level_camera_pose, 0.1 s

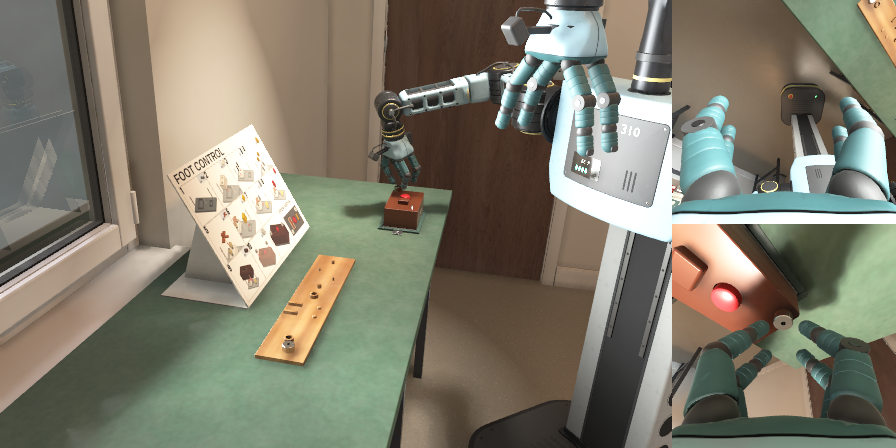R 196 526 1560, 25 95 18, -58 0 81, 30, tips 19 -23 131, 19 23 131, -19 22 131, -19 -22 131. L 259 165 685, 0 100 0, -44 0 90, 112, tips 19 66 131, 19 -66 131, -19 -66 131, -19 66 131. Base. Camera 617, 1 39 92, 100 -2 0
R549631640525595518442500581030t500500500i500500500m500500500r500500500 L565541421500600500456500590112t500500500i500500500m500500500r500500500 B500500500

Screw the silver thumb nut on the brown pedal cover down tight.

R547632641511595529406500535030t500499500
